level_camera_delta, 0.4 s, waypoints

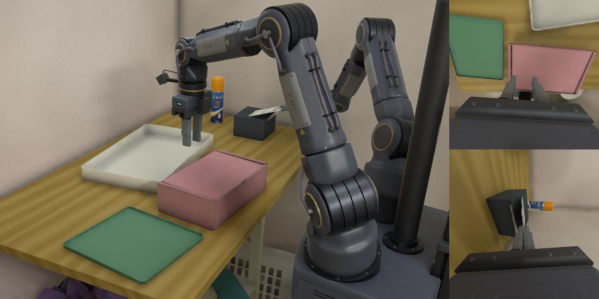R 237 539 1749, -76 33 55, -30 -94 14, 0. L -66 459 1190, 0 100 0, 52 0 85, 33. Base. Camera 1504, 1 38 93, 100 -4 0

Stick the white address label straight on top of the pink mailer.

R450466365500503500501 L499500500 B500500500
